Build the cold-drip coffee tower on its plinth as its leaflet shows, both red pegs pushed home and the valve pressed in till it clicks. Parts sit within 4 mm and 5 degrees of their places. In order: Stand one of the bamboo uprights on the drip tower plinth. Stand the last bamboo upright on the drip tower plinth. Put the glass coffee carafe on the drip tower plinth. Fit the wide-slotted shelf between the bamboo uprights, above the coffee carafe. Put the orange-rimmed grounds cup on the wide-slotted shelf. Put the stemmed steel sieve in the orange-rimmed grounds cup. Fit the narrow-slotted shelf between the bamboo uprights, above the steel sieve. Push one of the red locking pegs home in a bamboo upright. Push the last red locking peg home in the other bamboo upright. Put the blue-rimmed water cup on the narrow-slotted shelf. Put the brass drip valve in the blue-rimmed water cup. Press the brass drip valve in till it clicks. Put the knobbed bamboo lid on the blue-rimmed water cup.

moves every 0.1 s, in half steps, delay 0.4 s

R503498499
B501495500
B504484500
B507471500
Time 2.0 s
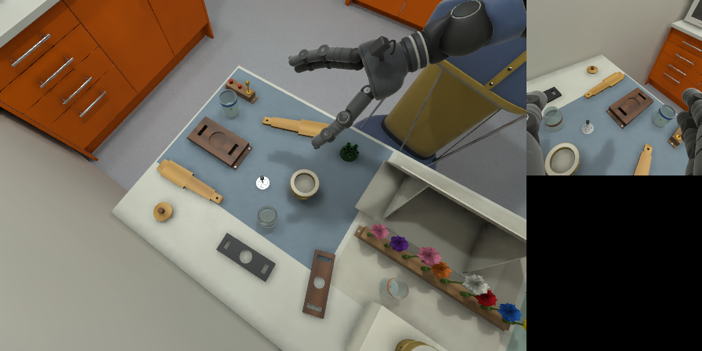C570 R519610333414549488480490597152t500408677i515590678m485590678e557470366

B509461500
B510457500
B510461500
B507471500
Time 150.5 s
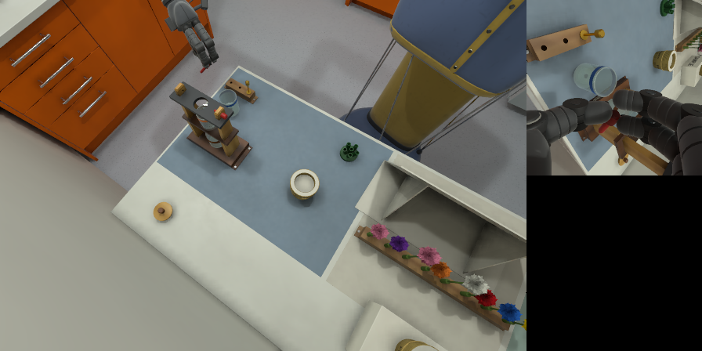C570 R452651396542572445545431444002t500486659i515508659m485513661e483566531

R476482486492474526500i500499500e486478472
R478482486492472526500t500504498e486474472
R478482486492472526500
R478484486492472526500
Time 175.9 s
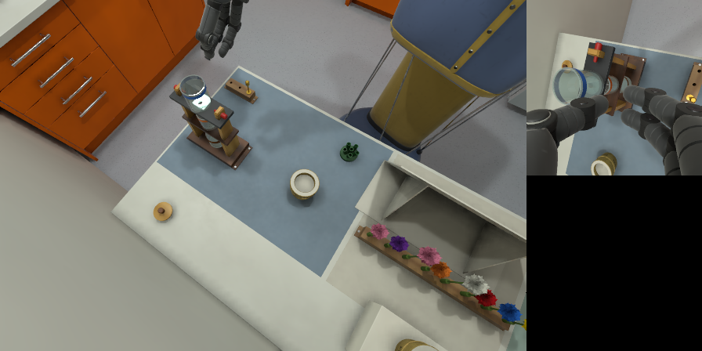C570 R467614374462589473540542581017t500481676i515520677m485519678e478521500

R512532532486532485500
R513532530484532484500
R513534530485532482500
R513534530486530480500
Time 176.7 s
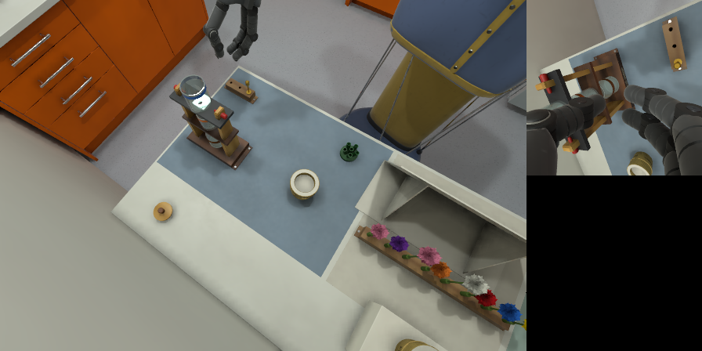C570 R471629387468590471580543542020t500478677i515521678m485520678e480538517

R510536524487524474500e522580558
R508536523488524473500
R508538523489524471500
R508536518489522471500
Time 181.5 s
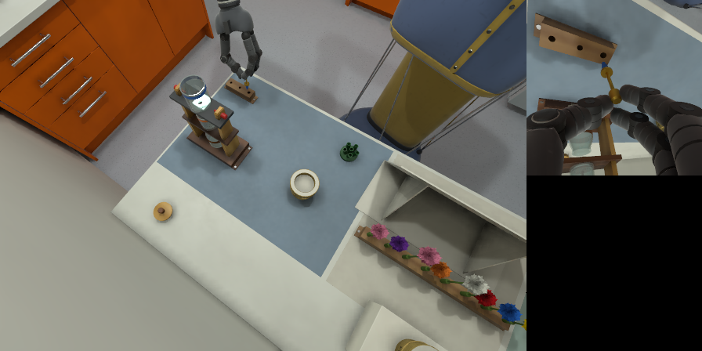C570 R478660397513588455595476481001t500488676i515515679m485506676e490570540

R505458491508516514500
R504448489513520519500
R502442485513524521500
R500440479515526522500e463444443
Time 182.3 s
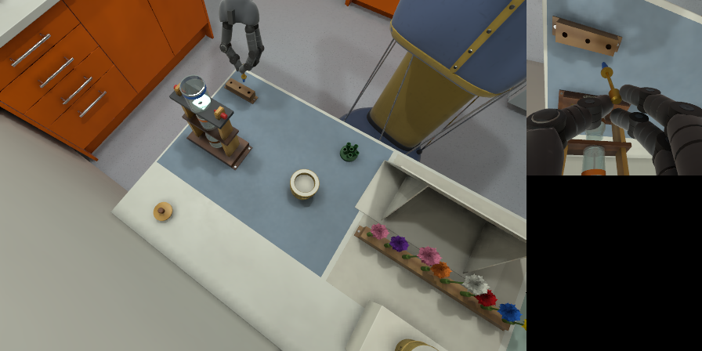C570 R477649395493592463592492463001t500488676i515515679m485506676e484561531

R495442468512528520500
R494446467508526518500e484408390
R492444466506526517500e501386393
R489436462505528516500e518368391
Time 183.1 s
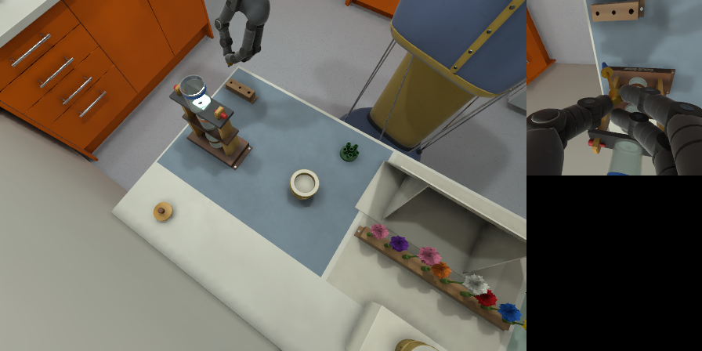C570 R472625383456589486568524431001t500488676i515515679m485506676e474520487

R466412442481524494500e542442498
R462420444474518485500e512492532
R462432449471514482500
R465442453470512481500e476548555
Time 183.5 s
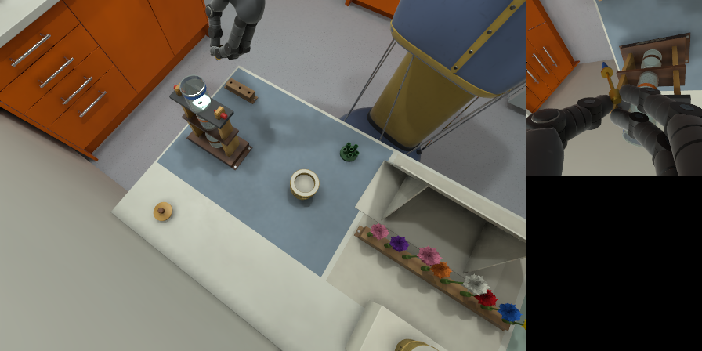C570 R467609372448585495549525417000t500488676i515515679m485506676e487491470

R471456458468510480500
R472474464468508480500
R477496471470506481500
R485528482476506486500
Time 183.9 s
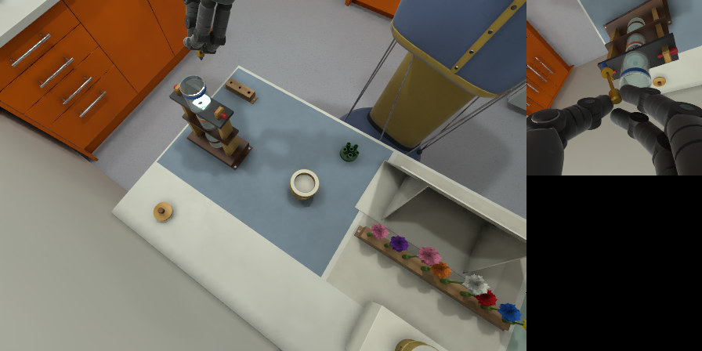C570 R458594360456588486538505408000t500488676i515515679m485506676e487492477

R492554491483504490500
R500568496489502496500
R503566499e468568512
R504552500e474556506
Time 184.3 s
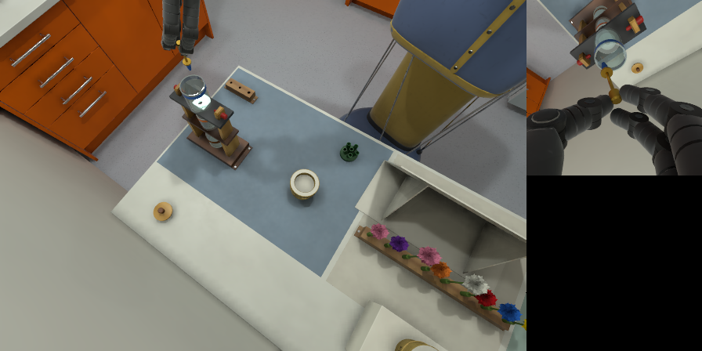C570 R452591353467589469531480407000t500488676i515515679m485506676e482504487

R504536500
R504516500
hold
hold
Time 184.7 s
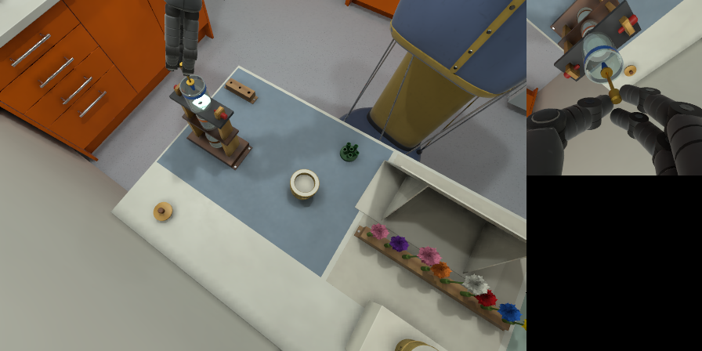C570 R451604352469588465529473408000t500488676i515515679m485506676e476516489

hold
R502508501
R502520501498500499500
R502524501
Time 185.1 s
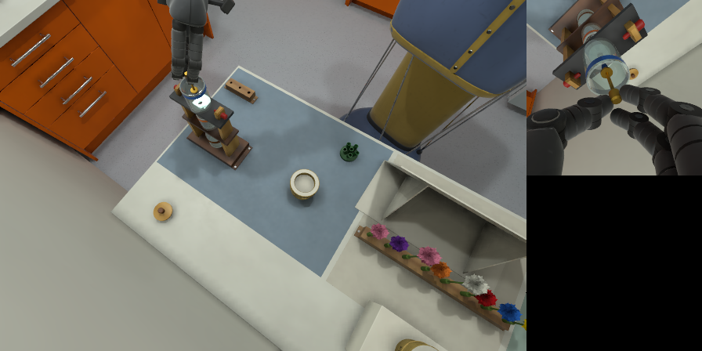C570 R452608352469588464529473408000t500488676i515515679m485506676e476517489

R502522501
R504516500
R505510498
hold
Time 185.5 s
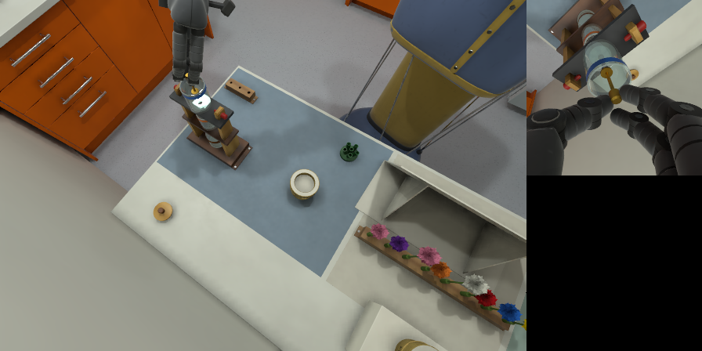C570 R451611352469588464529472408000t500488676i515515679m485506676e475520490

R503500499
hold
hold
hold
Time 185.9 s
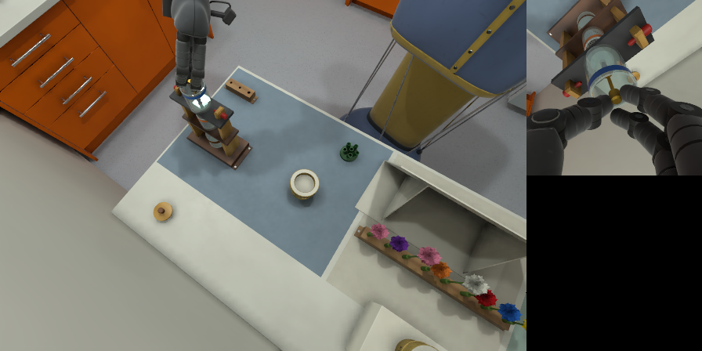C570 R451615352469588464529472408000t500488676i515515679m485506676e474521489

Rt500504499i500493498
Rt500501499i500498499
Rt500499500i500501500m500501500
Rt500498500i500502500m500503500
R504496500t500497500i500503500m500504500
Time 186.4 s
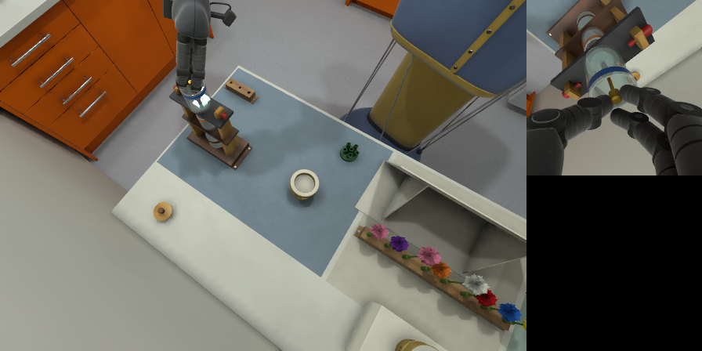C570 R451615352469588463529472408001t500488676i515515679m485506676e474521489

Rt500496500i500503500m500504500
hold
Rt500496500i500504500
hold
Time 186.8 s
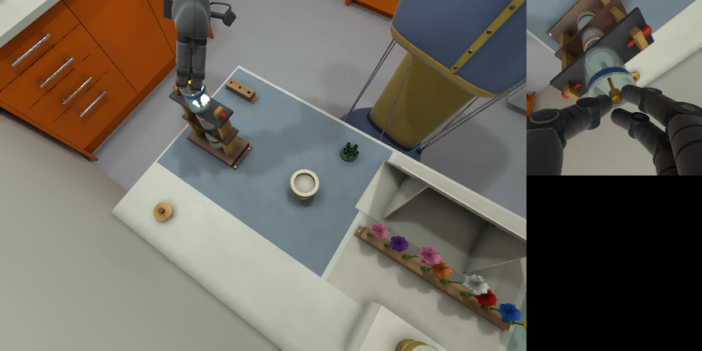C570 R451615352469588463529472408004t500486676i515517679m485508676e474521489

Rt500496501i500504500
R503496499
hold
R503494499i500503501
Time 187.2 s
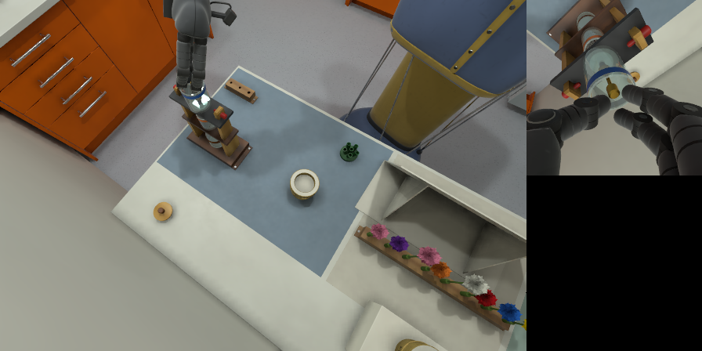C570 R452615352469588463529472408008t500484675i515519678m485511676e474521489

R502486501t500497501i500503501
R504478500t500497501
R504476500t500499500i500499500m500503500
R504478500t500501500i500495500m500504501e505490503
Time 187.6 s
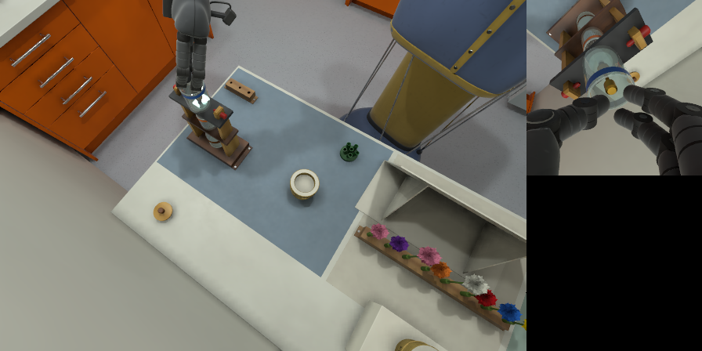C570 R451615352469588463529472408010t500483676i515520678m485511676e474521489

R503484499m500505502e504492500
R503492499
Rm500502501
Rm500501500
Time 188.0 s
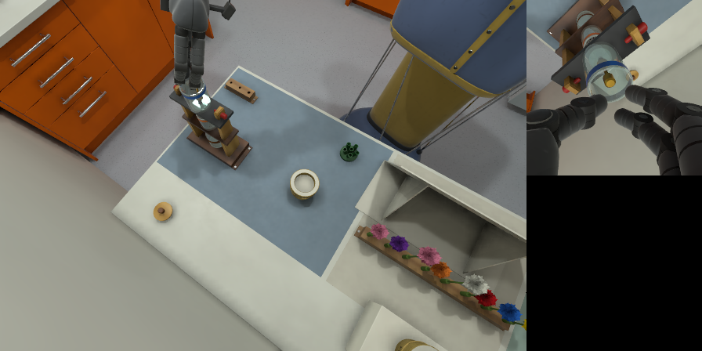C570 R452611352469588463529472408014t500481677i515521679m485513677e475519490

hold
R505496498t500496500i500503500m500505500
R513494493t500493500i500506500m500508500
R521492487t500494500m500507500
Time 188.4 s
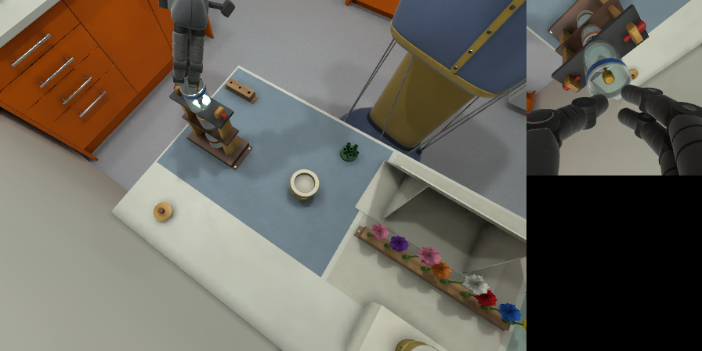C570 R451610352469588463529472408012t500482677i515517679m485516678e475518490

R526490482
R528492483
R523498488
R515504490
R506508494
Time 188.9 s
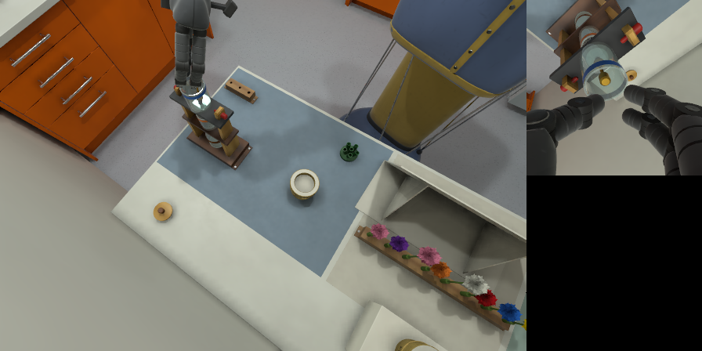C570 R454609350469588463529472408024t500476677i515522679m485523678e475517487

R500510496
R497510496
R496510495
R494512494t500496501
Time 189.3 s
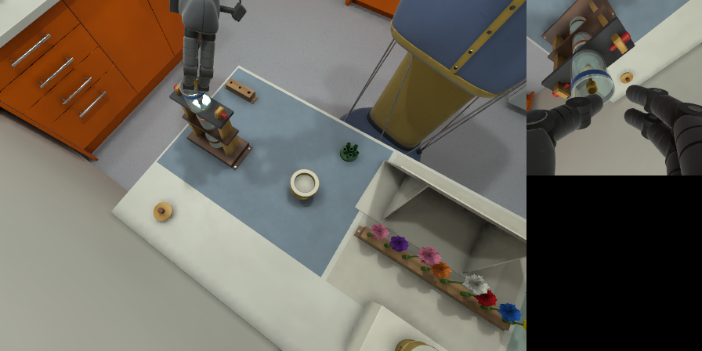C570 R457610348469588464529472408026t500475677i515523679m485524678e475516484

R496514495
R497512496t500495502
R501512498t500494502e497506501
R503514499
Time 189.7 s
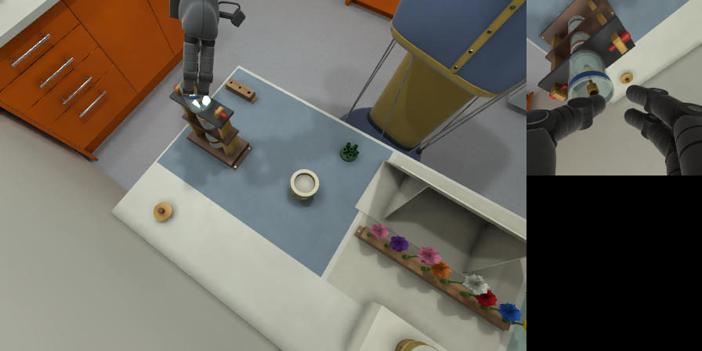C570 R456612347469588463529472408022t500478675i515523679m485524678e474517483

R504516500t500493503
hold
Rt500493503
Rt500492503
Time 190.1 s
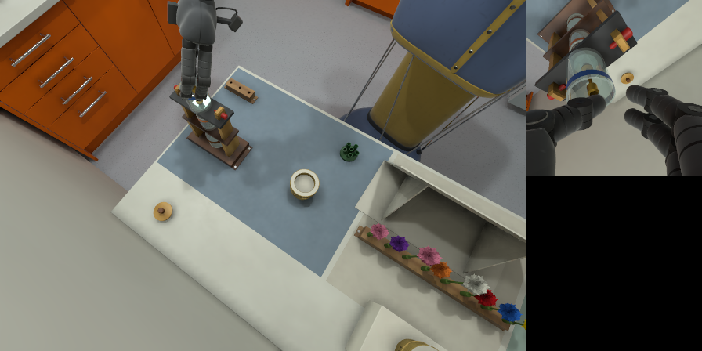C570 R455614346469588464529472408023t500478675i515523679m485524678e474517482

R503508499
R503506499t500491503
R503496499
R503484499t500491503
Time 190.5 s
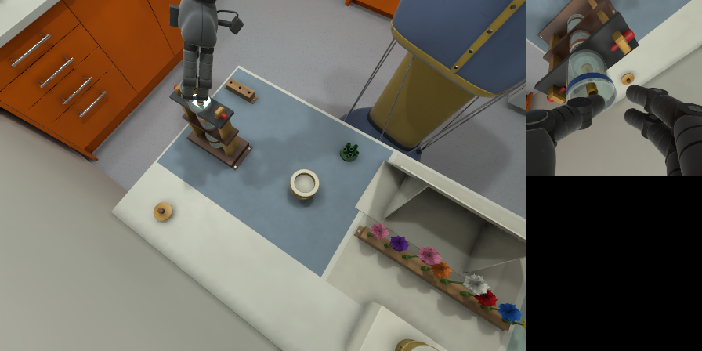C570 R455615346469588464529472408024t500477676i515523679m485524678e474518482

R502468501t500493502
R503456502t500498500
R506458501t500504498e509486508
R505468498t500506498
R504482497
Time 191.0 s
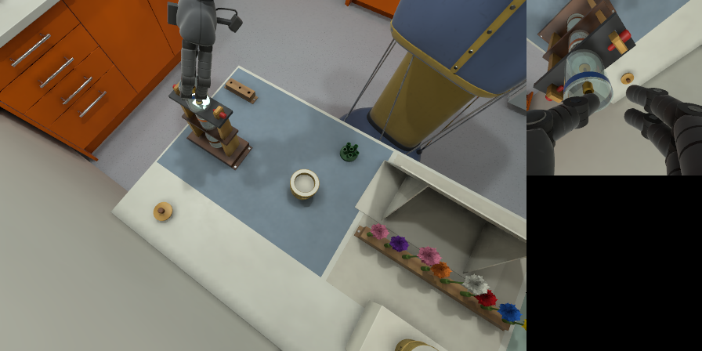C570 R455612346469588464529472408032t500469679i515523679m485524678e474517483

R503492499t500503499
hold
hold
hold
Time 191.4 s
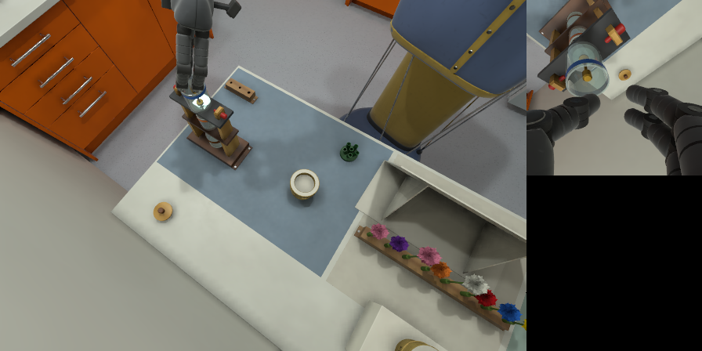C570 R455606346469588463529472408027t500473677i515523679m485524678e476514484

hold
hold
R500482496501500503500i500498499
R493472487501502507500t500503499i500496499m500498499
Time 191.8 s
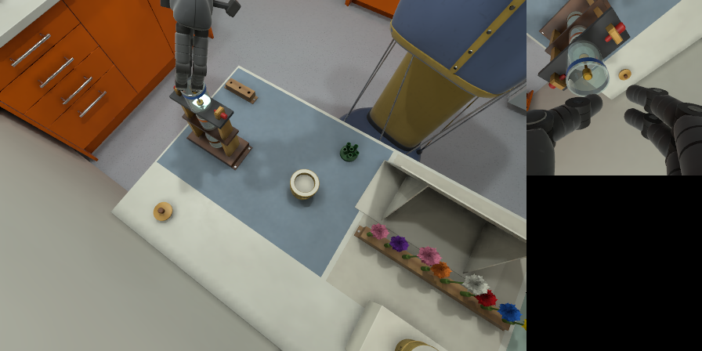C570 R455606346469588463529472408026t500475677i515523679m485524678e476514484

R480486466500502512500t500502500i500499500m500498500
R467516445501502514500t500502499i500498499e489496439
R457544434499502513500t500504499i500497499m500496499e484506427
R457560434499502513500t500500501i500501500m500499500
R456570439499502511500
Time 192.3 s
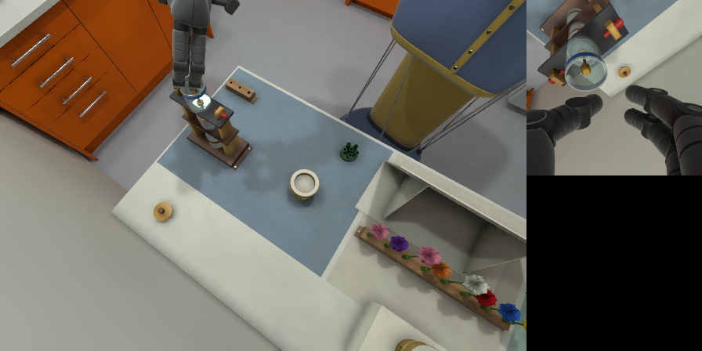C570 R453602344466587464529473408024t500476676i515521678m485523678e476512480

R458572440498500508500t500498501m500501501
R460574441e478540437
R462576442500498504500e481540436
R463576443e481546436
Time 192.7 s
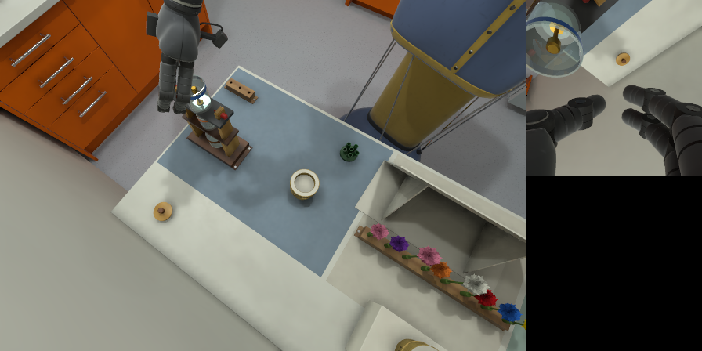C570 R444612331458584465530476408020t500478676i515520677m485520677e472514464

R462578444500498500500e481552441
R461580446499496497500e482554442
R461582446499496497500e484556443
R462582449502496497500e485560441
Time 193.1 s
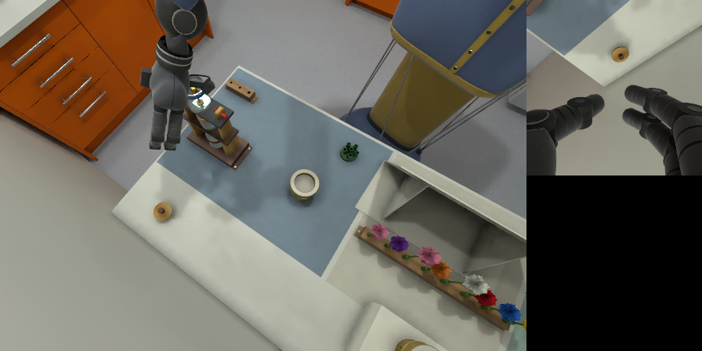C570 R435629319456583465531478408022t500477677i515521678m485521678e468521449

R464582450502496497500e489560439
R466584451501496494500e490564440
R466584454501496494500
R471580461501496494500e488584456
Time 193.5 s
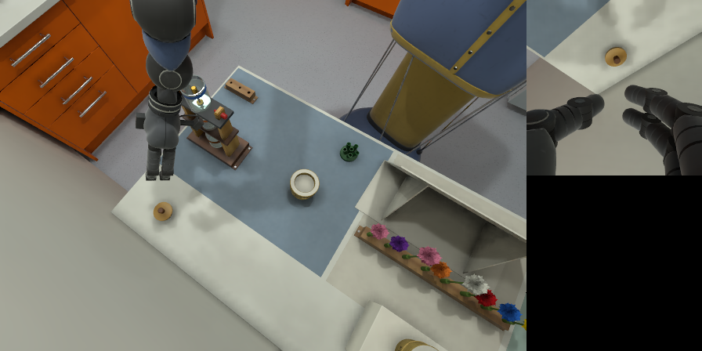C570 R426646308459584465532478408022t500477677i515521678m485521678e465531436

R477572471501496494500e488584468
R485556482
R492536489500498500500
R498516495500498500500
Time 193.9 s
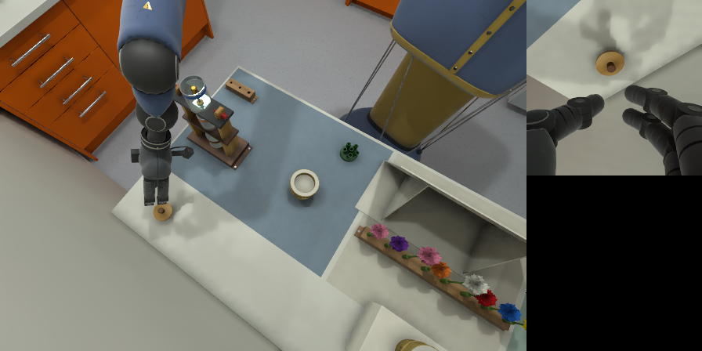C570 R418664298464587466534479408022t500477677i515521678m485521678e463544424

hold
hold
hold
R497512501
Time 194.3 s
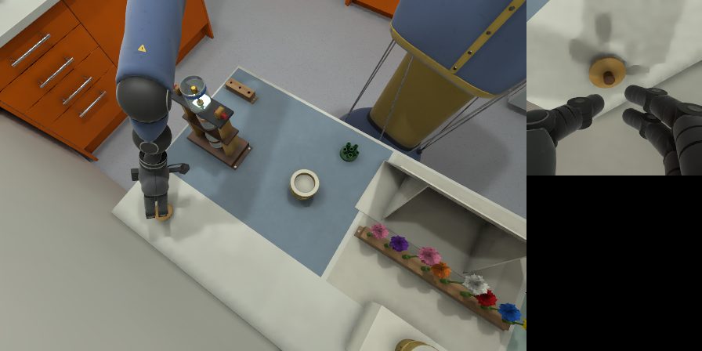C570 R415675294467588467535479409022t500477677i515521678m485521678e463552420

R492528498
R489540496
R488540493
R493536496
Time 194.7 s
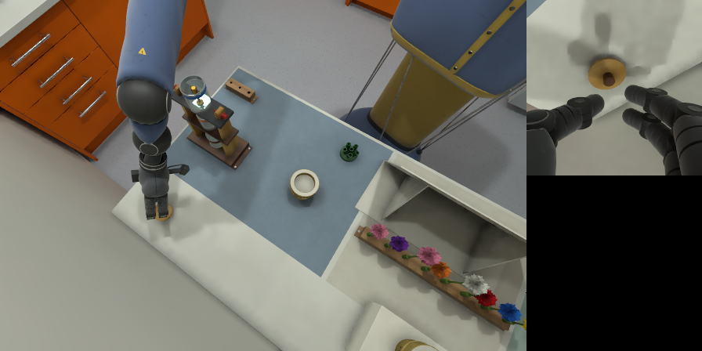C570 R415675294467588466535478409022t500477677i515521678m485521678e463553420

R497524496e503518483
R501510498e502510488
R504506497t500502501i500496500m500495500
Rt500503501
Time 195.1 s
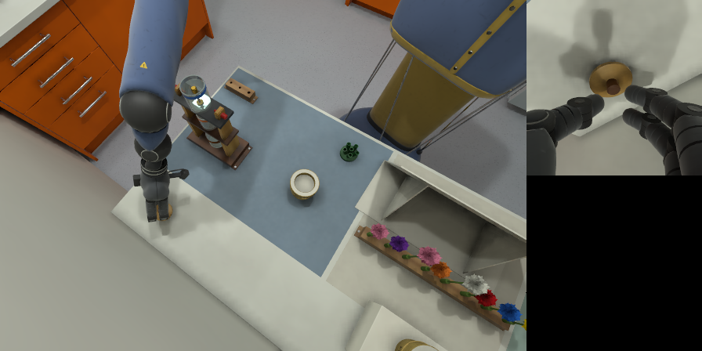C570 R412684293468588467535478409022t500477677i515521678m485521678e462559418

Rt500503501i500501500m500494500
Rt500504501i500501500m500494500
Rt500503501m500494500
Rt500503501m500494500
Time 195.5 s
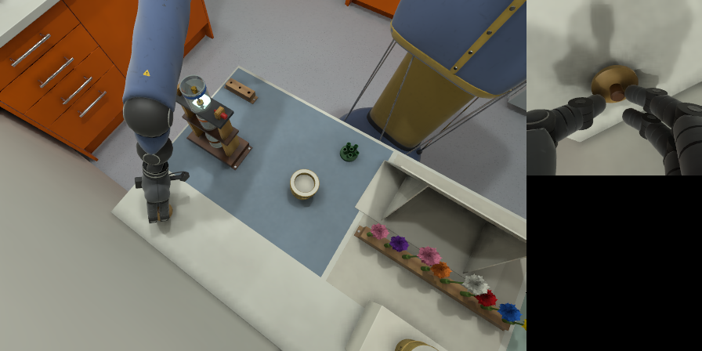C570 R411686293467588467535479409018t500479676i515521678m485519678e463559416

Rt500504501m500494500
Rt500504501m500495500
Rt500504501
R503500499t500500499i500496499m500498499
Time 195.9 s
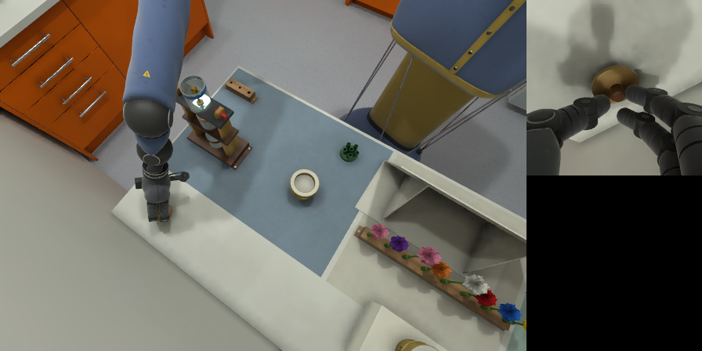C570 R411686293467588467535479409010t500485676i515522678m485513678e463559416

Rt500503498i500492498m500496498
R504498500t500506496i500488496m500493496
R504496500
Rt500508497m500495498
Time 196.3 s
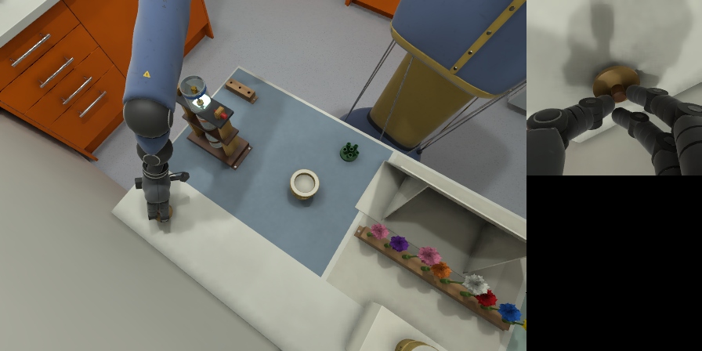C570 R411686293467588466535478409003t500490677i515523679m485507678e463559416

R503494499t500505498i500492498m500499500
Rt500502500i500494499m500501501
R503492499t500502499
R504482500
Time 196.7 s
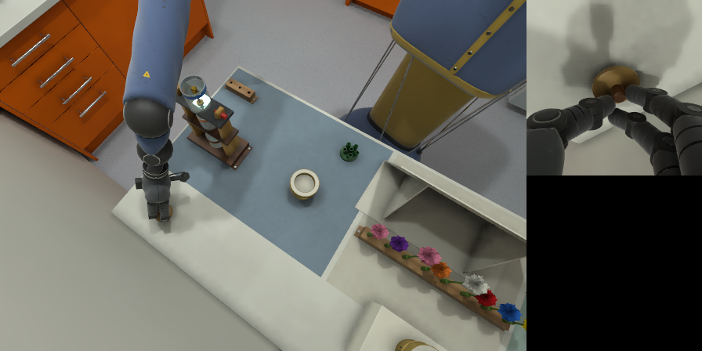C570 R411686293467588466535478409000t500490675i515521678m485503676e463559417

R504472500i500495498
R503464499
R503466499
R503476499
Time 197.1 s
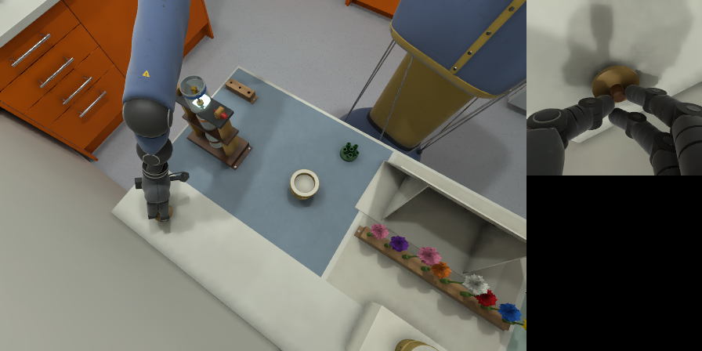C570 R411685293467588466535478409002t500489676i515521679m485504677e463559417

hold
hold
R502498501
hold
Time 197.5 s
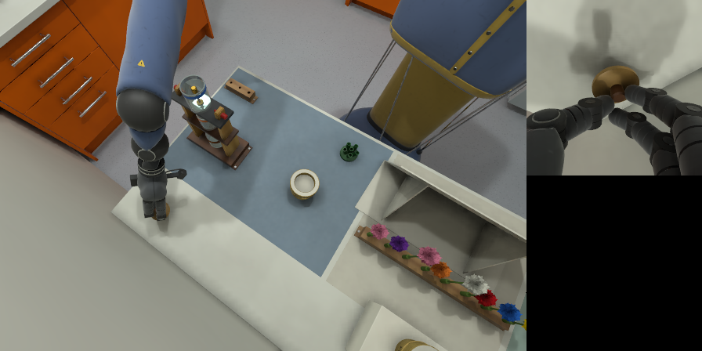C570 R412679293467588466535478409002t500489676i515521678m485504677e463556418

hold
R503478502501498503500
R503456502502496505500e503478499
R507428508502494508500e504458509
R511410513504490509500e504450521
R517398523505486512500e503448536
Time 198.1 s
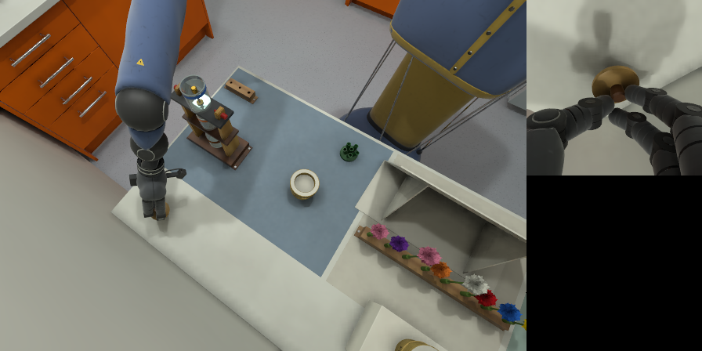C570 R411679293467588466535478409002t500489676i515521678m485504677e463555419

R521394532506484515500t500505498i500494498m500499499e498462552
R525394542507484516500t500506498i500493498m500498499e498464561
R526400547507484516500t500507498i500492498m500497499e502456561
R532402550507484516500t500508497i500491498m500497499e508446559
